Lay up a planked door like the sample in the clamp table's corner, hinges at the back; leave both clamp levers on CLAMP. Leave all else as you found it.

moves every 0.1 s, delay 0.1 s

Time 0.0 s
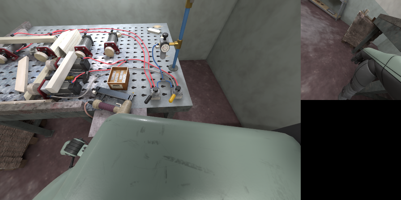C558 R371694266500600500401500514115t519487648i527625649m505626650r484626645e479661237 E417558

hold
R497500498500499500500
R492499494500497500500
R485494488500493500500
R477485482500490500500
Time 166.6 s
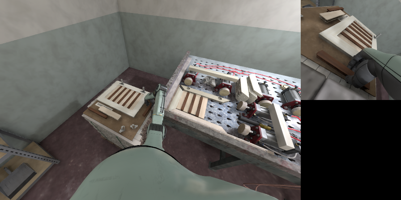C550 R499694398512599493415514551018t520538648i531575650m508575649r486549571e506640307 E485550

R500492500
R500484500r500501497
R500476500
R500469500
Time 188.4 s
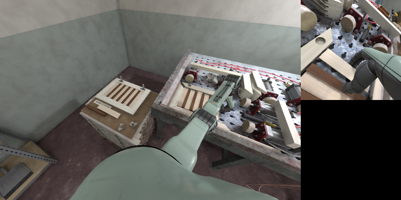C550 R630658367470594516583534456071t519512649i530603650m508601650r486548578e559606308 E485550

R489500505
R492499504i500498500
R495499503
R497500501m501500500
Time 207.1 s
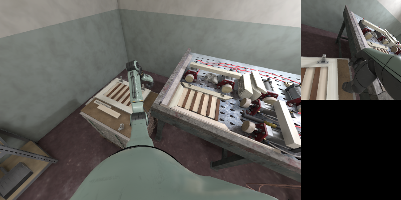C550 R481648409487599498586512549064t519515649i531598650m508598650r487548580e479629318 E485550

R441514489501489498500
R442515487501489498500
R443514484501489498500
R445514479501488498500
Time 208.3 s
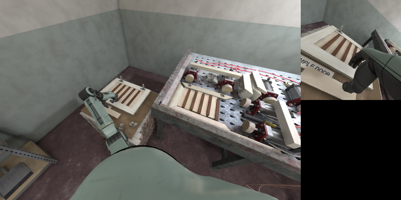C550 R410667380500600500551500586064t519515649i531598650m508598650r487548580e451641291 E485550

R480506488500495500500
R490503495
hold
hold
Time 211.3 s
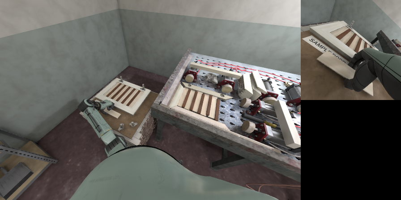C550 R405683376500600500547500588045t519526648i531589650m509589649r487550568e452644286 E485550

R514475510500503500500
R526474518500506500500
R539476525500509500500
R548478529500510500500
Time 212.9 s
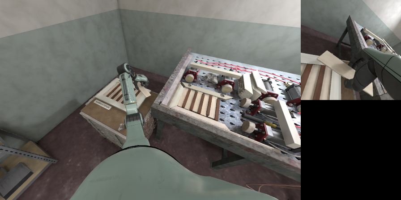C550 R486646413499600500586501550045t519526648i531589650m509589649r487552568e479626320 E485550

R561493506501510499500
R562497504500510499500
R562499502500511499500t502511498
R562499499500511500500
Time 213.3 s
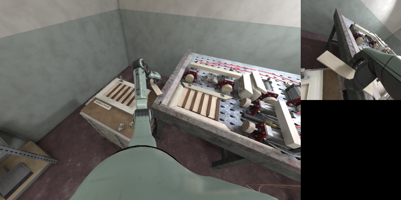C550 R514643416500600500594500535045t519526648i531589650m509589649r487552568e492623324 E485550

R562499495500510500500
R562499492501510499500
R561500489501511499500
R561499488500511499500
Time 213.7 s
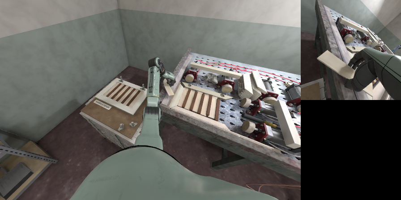C550 R541643413500600500598500520045t520526648i531589650m509589649r487552568e505621325 E485550

R561499488500510499500
R561500486500510500500
R559502482500510500500
R558502478500510499500
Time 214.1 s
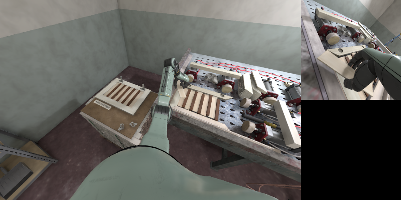C550 R569644407499600500600501504045t520526648i531589650m509589649r487552568e519618324 E485550

R556503474500510499500
R554504470500510499500
R553505468500510499500
R553505468500510500500t500511498m499495499
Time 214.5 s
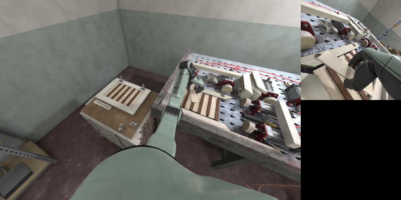C550 R593645394500600500599500488045t520526648i531589650m509589649r487552568e531618319 E485550

R553505467500510500500
R553505467500510499500
R553505467500510499500
R553505467500510499500
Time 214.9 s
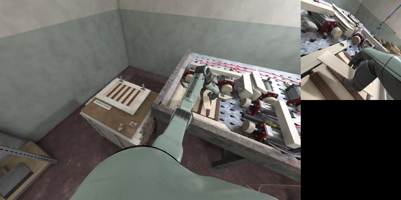C550 R617648379499600500596501473045t520526648i531589650m508589649r487552568e543615314 E485550

R552505467500510499500
R549506467500509499500
R545506468500509499500
R534506473500507500500
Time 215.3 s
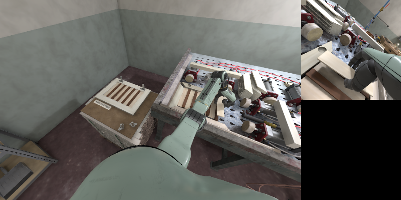C550 R637650366500600500592500461045t520526648i531589650m508589649r487552568e553610310 E485550

R522504481500505499500
R511502490
R504500497
R500499500500500500500
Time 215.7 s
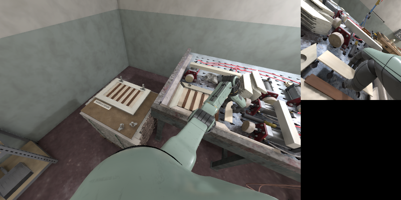C550 R649653357500600500588500453045t520526648i531589650m508589649r487552568e559606307 E485550

hold
hold
hold
R499505500
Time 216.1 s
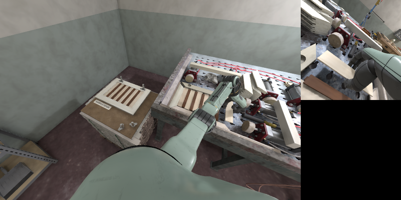C550 R649653357500600500588500453045t520526648i531589650m508589649r487552568e559606307 E485550

R499512500
R499516500
R500517500
R500514500
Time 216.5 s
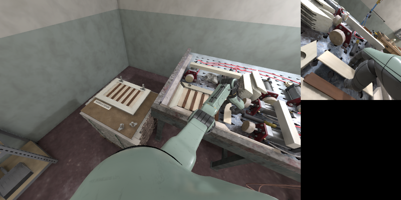C550 R648659357500600500588500453045t520526648i531589650m508589649r487552568e559607307 E485550

R500509499t500508499i500496500m500496499
R500503499501500501500t500503500i500499500m500499500
R500500499501500502500t500499500i500501500m500501500
R499499500501500502500
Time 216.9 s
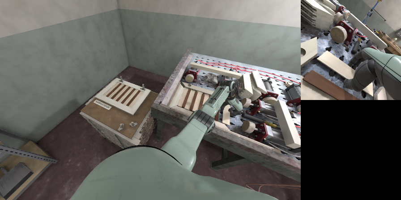C550 R648662357498600501588502453047t520524648i531590650m508590650r487552568e559607306 E485550

R498498501502500504500t500499500i500501500m500501500
R499496500505500509500i500501500m500501500
R501495499508500514500t500497500i500503500m500503500
R500493500509500517500t500493500i500506500m500506500r500498503
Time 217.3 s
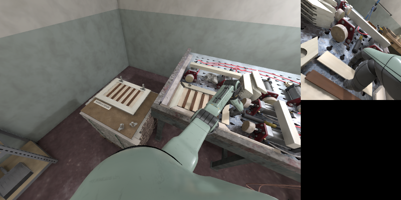C550 R648660357486599508587516454050t519523648i531592650m508592650r487552568e564602305 E485550

R496493502508500516500t500489500i500510500m500509500r500499506
R490495505505500510500i500507500r500499506
R486497507502500504500r500499507
R485498508501500501500r500498505
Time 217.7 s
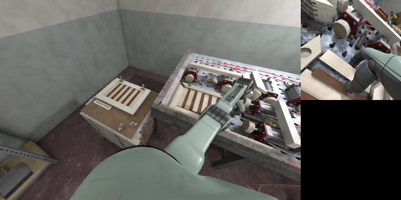C550 R643658360470594516583534456069t519513648i531601650m508601650r487550575e567596305 E485550

R487499507t500499500r500498504
R490500505
R493500503r500500502
hold
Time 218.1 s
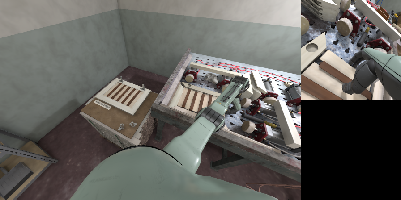C550 R639658362470594516583534456071t519512648i531602650m508602650r487548579e565601305 E485550

hold
hold
R502494499
R503487498i499498500
R497476503500498500500m500499500
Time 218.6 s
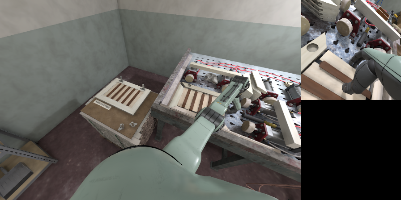C550 R639655362470594516583534456070t519512648i531601650m508601650r487549580e565600305 E485550

R486470510500495500500t500502500i500498500m500498500
R469478522499490499500t500506500i500495500m500495500
R455491531499486499500m500495500
R450496536499484499500t500505500i500495500m500495500
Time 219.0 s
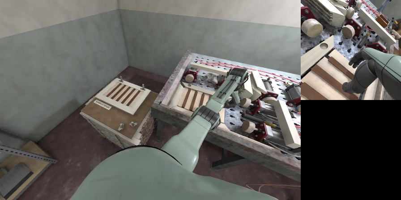C550 R627646371469594511589533468061t519516648i530597650m508597650r487549580e559604310 E485550

R450497536499484499500t500501500i500499500m500499500
R450497534500484499500t500505500i500497500m500498500r500500498
R450496534500484499500t500501500i500498500m500498500r500500499
R450496535500485500500t500503500i500498500m500497500
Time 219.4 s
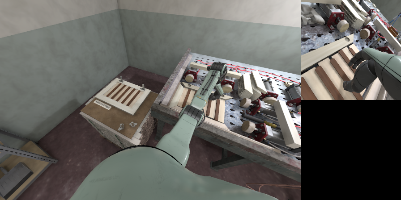C550 R605644386470595503595530491055t520520648i530593650m508594650r487549579e546609316 E485550

R450497535500485500500t500499500m500499500r500500501
R449497532500484499500
R447496528500484499500
R444495522501484499500
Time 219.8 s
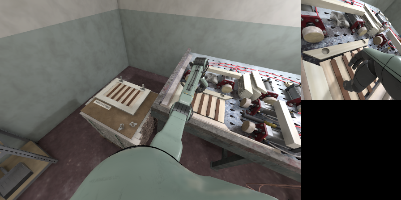C550 R582643400472596495595529514054t519519648i530593650m508593650r487549580e534610323 E485550

R442496518501484499500
R442497515500485499500
R442496515500485500500
R441497514501484500500
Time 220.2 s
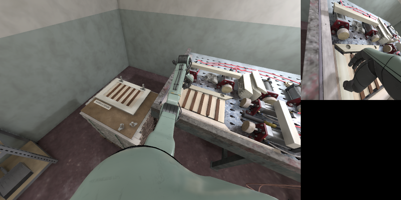C550 R557641408475596490589527536055t519519648i530593650m508593650r487549580e521615325 E485550

R441497512501484499500
R440499507501484499500
R440500503501484500500
R440500500500484500500
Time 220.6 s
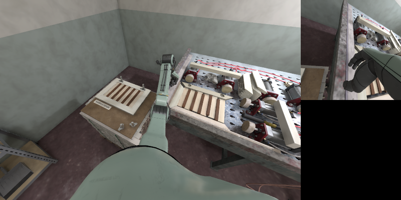C550 R530641411481597486578524558055t519519648i530593650m508593650r487549580e508620325 E485550

R440501496500484500500
R441504490501484500500
R442508485501484500500
R444510482501484500500
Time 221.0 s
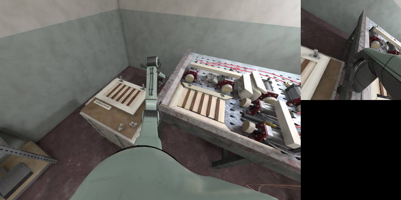C550 R504642407486597483561522576055t519519648i530593650m508593650r487549580e496628320 E485550

R445512480501484500500
R445513479500484500500
R445512479500484500500
R444512479501484500500
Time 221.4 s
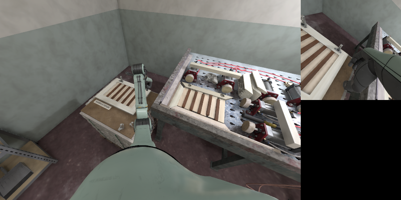C550 R479648398492598481541520589055t519519648i530593650m508593650r487549580e485636312 E485550

R445512478501484500500
R448512473501483500500
R451513468501483500500
R456513462501483501500
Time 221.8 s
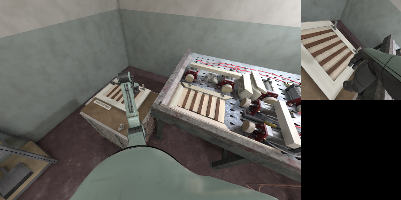C550 R456653387498598482517518597055t519519648i530593650m508593650r487549580e476643301 E485550

R459512458501483501500
R461512456501483500500
R462512455500483500500
R461513455500483501500
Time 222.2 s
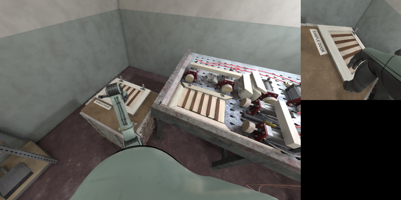C550 R438659367502599485491516598055t519519648i530593650m508593650r487549580e473651287 E485550

R462512457500483501500
R465511460500484501500
R469510464500486501500
R477508474500490501500
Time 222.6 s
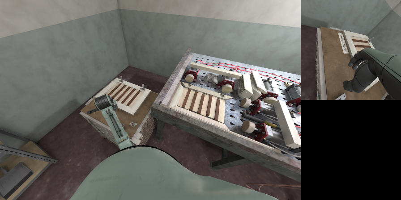C550 R422664350506599487467514593055t519519648i530593650m508593650r487549580e472656275 E485550

R486504485500494501500
R494501494
hold
hold
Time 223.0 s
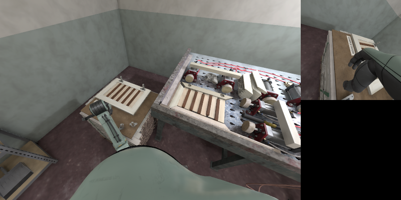C550 R418665345506599487462514591055t519519648i530593650m508593650r487549580e471657273 E485550

hold
R500500500
R500499500
R500495500e500494500
R500488500e501488499
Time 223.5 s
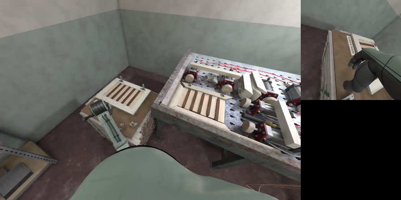C550 R418665345505599487462514591055t519519648i530593650m508593650r487549580e471656273 E485550

R500482500e501482499
R500478500e500479500
R500474500e498478502
R500475500e498479502
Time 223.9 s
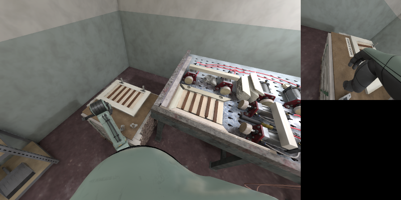C550 R418664346505599487462514591055t519519648i530593650m508593650r487549580e471655273 E485550

R500478500e499480501
R500481500e500481500
R500481500e500481500
R500482500e501481499
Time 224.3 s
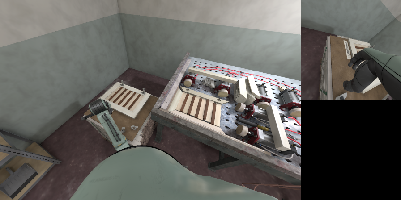C550 R418663346505599487462514591055t519519648i530593650m508593650r487549580e471655274 E485550

R500481500e501480499
R500480500e501480499
R500478500e500479500
R500478500e500479500
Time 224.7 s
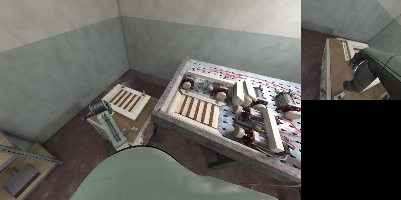C550 R418663346505599487462514591055t519519648i530593650m508593650r487549580e471655273 E485550

R500479500e500479500
R500480500e500480500
R500481500e501481499
R500482500e501481499
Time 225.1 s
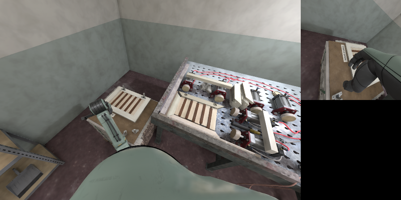C550 R418663346505599487462514591055t519519648i530593650m508593650r487549580e471655273 E485550

R501485500e502482497
R501491500e502486497
R500497500
hold
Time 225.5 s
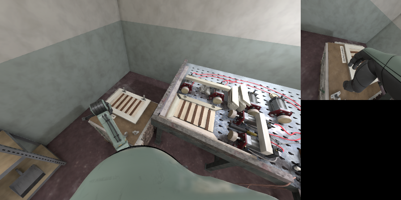C550 R418665346505599487462514591055t519519648i530593650m508593650r487549580e472657273 E485550

hold
hold
hold
B500500499
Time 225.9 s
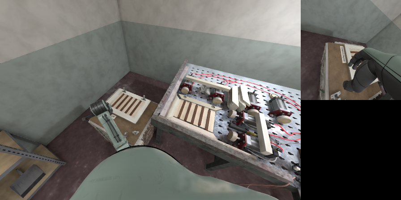C550 R418665346505599487462514591055t519519648i530593650m508593650r487549580e472657273 E485550

B496500493
B488500483
B480500475
B473500470
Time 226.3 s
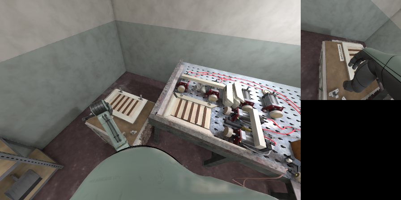C550 R418665345506599487462514591055t519519648i530593650m508593650r487549580e472657272 E485550

R502498498 B467500463
B462501456
B460501451
B459501449
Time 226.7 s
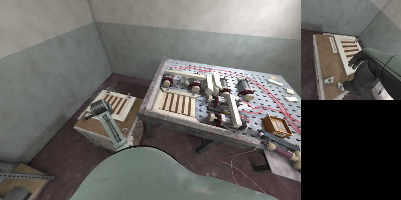C550 R419665346505599487462514591055t519519648i530593650m508593650r487549580e472657272 E485550

R500499500 B460501449
B462500450
B466500455
B472500461
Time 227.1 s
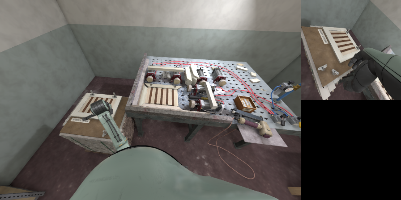C550 R418665346505599487462514591055t519519648i530593650m508593650r487549580e471657273 E485550

B478499469
R499501501 B485499479
B493499488
R498501500 B501499492
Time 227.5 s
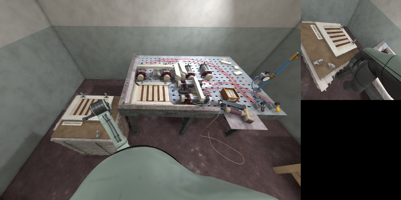C550 R418665346505599487462514592055t519519648i530593650m508593650r487549580e471657273 E485550

B507499488
B512499479
R501500502 B517498471
B522498464
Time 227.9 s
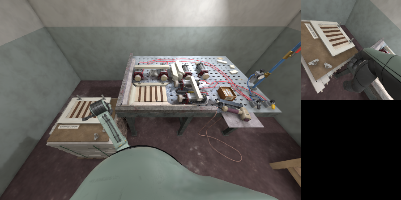C550 R418665346505599487462514592055t519519648i530593650m508593650r487549580e472657273 E485550

B527498458
B531498453
R501501501 B534497448
B536497444
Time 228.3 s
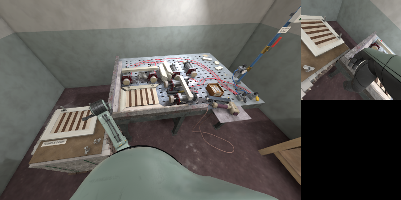C550 R419665346506599487462514591055t519519648i530593650m508593650r487549580e472657273 E485550

B539497442
B541497439
R500500501 B541497437
B541497437
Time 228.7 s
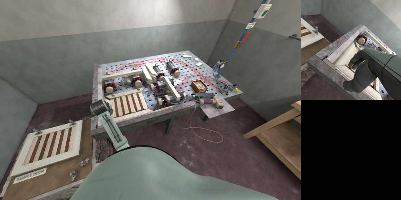C550 R419665346505599487462514591055t519519648i530593650m508593650r487549580e472657273 E485550

B540497439
B539497441
B537497444
B534497449
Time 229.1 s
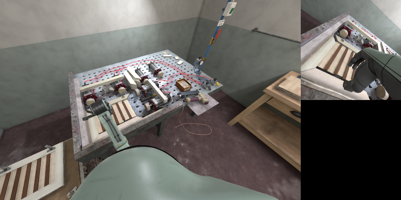C550 R419665346505599487462514591055t519519648i530593650m508593650r487549580e472657273 E485550

B530498455
B526498462
B522498468
B517498476
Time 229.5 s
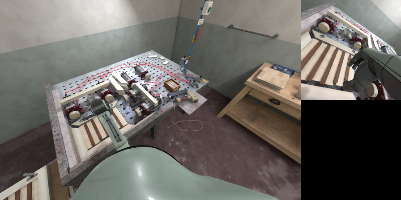C550 R419665346505599487462514591055t519519648i530593650m508593650r487549580e472657272 E485550

R499499499 B511499484
R498499498 B506499492
B504499498
B509499505
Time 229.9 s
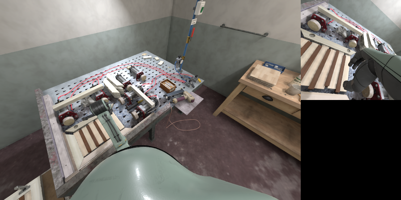C550 R418665346505599487462514591055t519519648i530593650m508593650r487549580e471657273 E485550

B519499513
B530499524
B539500537
R498502502 B546501546
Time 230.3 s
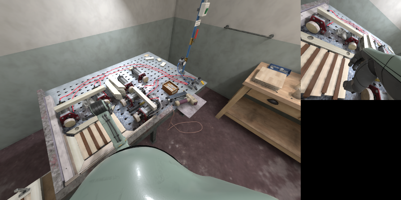C550 R418665346505599487462514592055t519519648i530593650m508593650r487549580e471657273 E485550

B552502550
R499500499 B556503552
B557504552
B556504550
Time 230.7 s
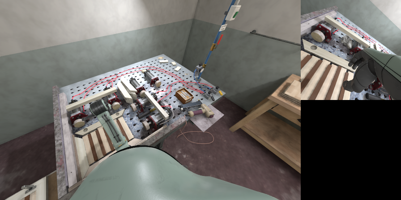C550 R418665345505599487462514591055t519519648i530593650m508593650r487549580e473657270 E485550

B554504545
B549503540
B542503534
R501499499 B534503528
